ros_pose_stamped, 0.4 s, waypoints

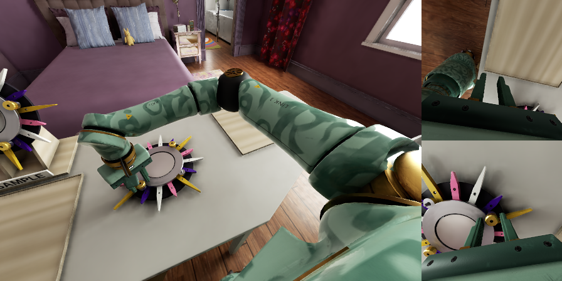R 519 -10 49, 0 0 -100, -23 97 0, 35. L 414 277 163, -1 0 -100, 96 -27 -1, 24. Base. Head -37 46. Camera 210 -48 468, 55 -42 -72, -60 -80 0
right_pose: {position: {x: 0.5193, y: -0.0101, z: 0.0487}, orientation: {x: -0.116, y: 0.993, z: 0.001, w: 0.002}}
right_gripper: {position: 0.0347}
left_pose: {position: {x: 0.4143, y: 0.2766, z: 0.1629}, orientation: {x: -0.796, y: -0.605, z: 0.005, w: 0.004}}
left_gripper: {position: 0.0242}
base: {forward: 0.0000, left: 0.0000, turn_left: 0.000}
head: {pan: -0.645, tilt: 0.804}

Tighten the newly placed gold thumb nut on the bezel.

right_pose: {position: {x: 0.5193, y: -0.0104, z: 0.0484}, orientation: {x: -0.563, y: 0.826, z: 0.001, w: 0.001}}
left_pose: {position: {x: 0.4143, y: 0.2765, z: 0.1630}, orientation: {x: -0.796, y: -0.605, z: 0.004, w: 0.004}}
